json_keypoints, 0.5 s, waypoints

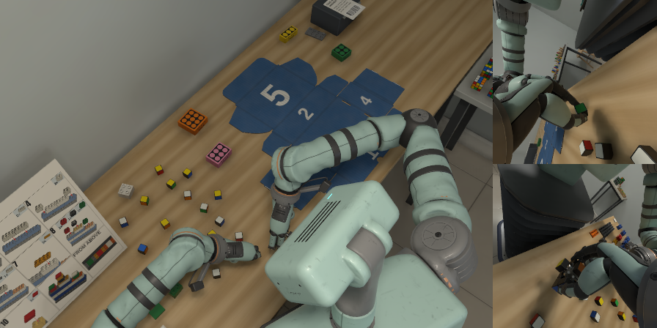R 355 -67 94, 9 -14 -99, -59 79 -16, 50, tips 13 11 104, 21 73 105, 6 73 105. L 357 20 54, 19 -34 -92, 47 86 -22, 7, tips 13 -25 104, 13 -51 105, 6 -37 53. Base. Camera -49 247 1185, 47 -26 -84, -49 -87 -1
{"right": {"points": [343.8, -50.8, 212.9, 375.4, -94.7, 100.2, 334.0, -39.7, 88.8], "thumb": [13.3, 10.9, 104.3], "index": [20.9, 73.2, 105.2], "middle": [6.1, 73.4, 105.3]}, "left": {"points": [334.2, 60.7, 164.5, 363.4, 31.8, 51.0, 350.9, 8.8, 56.8], "thumb": [12.7, -24.7, 104.1], "index": [13.3, -50.8, 105.1], "middle": [5.9, -37.5, 53.0]}, "base": [0.0, 0.0, 0.000]}

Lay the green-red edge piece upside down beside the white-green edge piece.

{"right": {"points": [408.4, 15.2, 190.0, 422.5, -3.9, 69.2, 390.2, 40.6, 70.9], "thumb": [18.0, 55.0, 87.2], "index": [18.4, 48.5, 101.4], "middle": [4.9, 48.9, 98.4]}, "left": {"points": [301.0, 94.9, 130.1, 349.2, 47.6, 30.4, 333.7, 35.0, 30.9], "thumb": [13.5, -35.6, 100.9], "index": [15.0, -40.2, 101.4], "middle": [5.9, -37.6, 53.0]}, "base": [0.0, -0.1, 0.000]}
